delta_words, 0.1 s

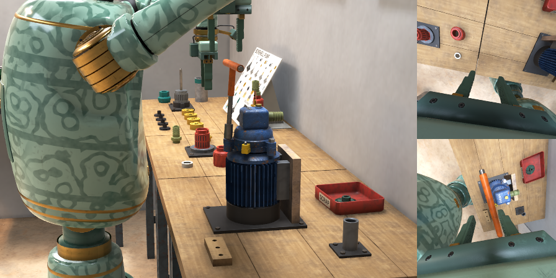R 38 167 1586, 0 100 0, 99 0 10, 51. L -7 303 1904, 0 100 -1, 15 -1 -99, 49. Base. Camera 582, 0 23 97, 100 1 0

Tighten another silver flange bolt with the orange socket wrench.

R right 4 down 3 near 9 tipaway 0 open 18 L away 1 B500500500
